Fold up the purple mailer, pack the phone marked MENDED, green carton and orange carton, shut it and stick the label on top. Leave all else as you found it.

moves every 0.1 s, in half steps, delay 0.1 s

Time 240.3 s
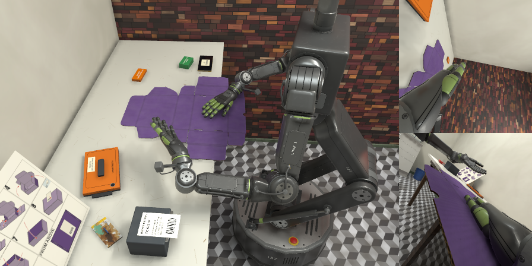C543 R518743535468588465441452435030t556604575i526644597m504654602r482645597l460623585e613705601 L477673460525434570569462439030t555396575i527357597m505347602r483355598l460377585e558703408

R504508501502498501500t501500500m500498502
R502510501501498508500m500499500r500499501
R499510502503500518500r500500501
R496508502502500525500m501500500
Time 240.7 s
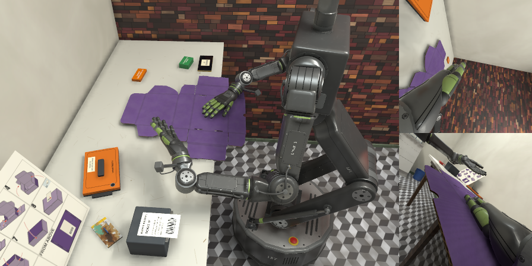C543 R517743535462586465444449435030t557603574i526644597m504653601r482645596l460623585e614705601 L477673460525434570569462439030t555396575i527357597m505347602r483355598l460377585e558703408

R492508504504500529500m501499502r501499502
R489506504504500532500
R489506504503500534500m500499501r501499501l500499501
R489504504504500532500
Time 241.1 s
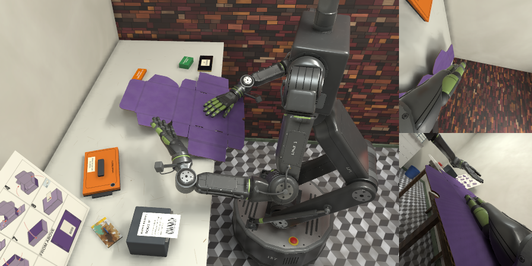C543 R515743535446577466456440433030t557604574i526644597m505653602r482645597l460623585e616706600 L477673460525434570569462439030t555396575i527357597m505347602r483355598l460377585e558703408

R489502504504500532500
R489502504503500534500r500499501
R488502505503502534500
R488500505503502534500
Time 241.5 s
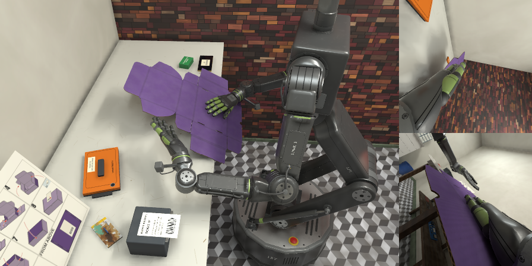C543 R512742535429563468471433432030t557604574i526644597m504653602r483645597l460623585e621713586 L477673460525434570569462439030t555396575i527357597m505347602r483355598l460377585e558703408

R488498505503500534500t499500500
R489498504504500529500
R491498505503502524500
R495500503501502514500
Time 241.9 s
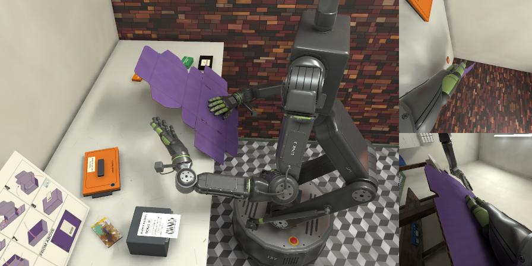C543 R509741535417546469487430430029t555604574i526644597m505653602r483645598l460623585e622716573 L477673460525434570569462439030t555396575i527357597m505347602r483355598l460377585e558703408

Rt499500500
Rt499501500r499500500
R497500503t501500500
Rt501500500 L499500504
R495502503 L499502520499508502500
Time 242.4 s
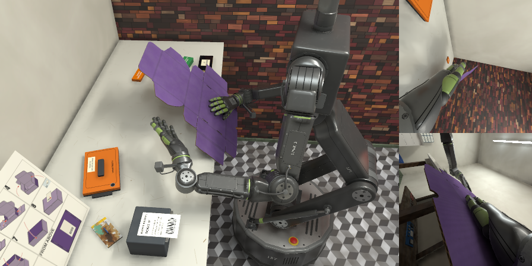C543 R509741535415543470490429430029t555604574i526644597m505653602r482645597l460623585e622717570 L477673460525434570569462439030t555396575i527357597m505347602r483355598l460377585e558703408

L499504538499518504500
L499504554499526507500
R495502503500500500500r501500500 L498506564499530510500
L500506568498532509500
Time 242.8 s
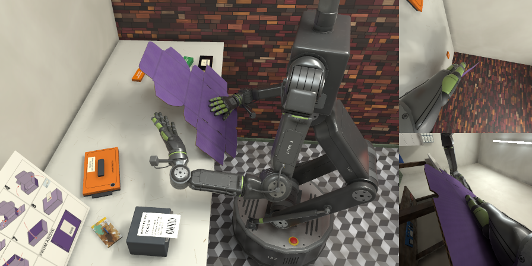C543 R509741535415542469490429430030t556604574i526644597m505653602r482645597l460623585e621717570 L477674468538435566561464429030t555396575i527357597m505347602r483355598l460377585e548703413

L500506571499532507500
R495504503500500500500r500499501 L501504577499532507500
Rm500500501 L500502584499532507500
R495502503 L502500591500530506500
